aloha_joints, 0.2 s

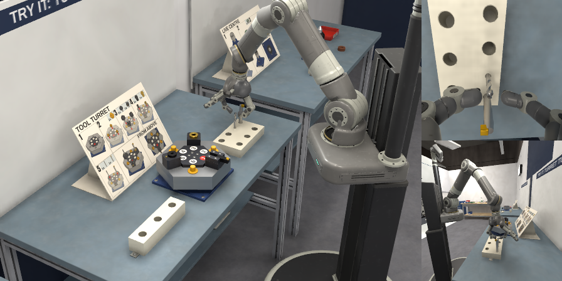R joints 42 35 -19 107 9 43 -48, 370 -453 907, 7 -4 -100, 81 -58 8, 26, tips 0 -26 158, 30 122 159, 0 23 160, -30 125 157. Torso joints 773. Base. Camera 699 1713 2133, -9 -84 -53, -99 10 1
[0.725, 0.610, -0.323, 1.862, 0.159, 0.757, -0.841, 0.17, 0.000, -0.026, 0.158, 0.030, 0.122, 0.159, 0.000, 0.023, 0.160, -0.030, 0.125, 0.157, 0.773, 0.000, 0.000, 0.000]

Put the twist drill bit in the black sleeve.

[0.740, 0.647, -0.303, 1.867, 0.194, 0.703, -0.845, 0.14, 0.000, -0.023, 0.157, 0.030, 0.124, 0.158, 0.000, 0.019, 0.159, -0.030, 0.123, 0.159, 0.773, 0.000, 0.000, 0.000]
